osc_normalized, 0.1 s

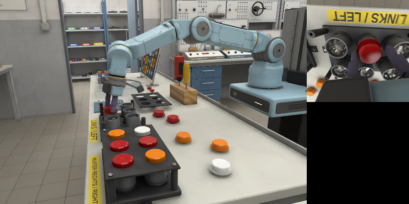R 801 143 81, 21 5 -98, 27 -96 1, 55. Base. Camera 831 952 335, -21 -94 -28, -97 23 -3

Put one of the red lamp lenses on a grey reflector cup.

[-0.008, -0.003, 0.054, 0.000, 0.000, 0.000, -0.54, 0.000, 0.000, 0.000]
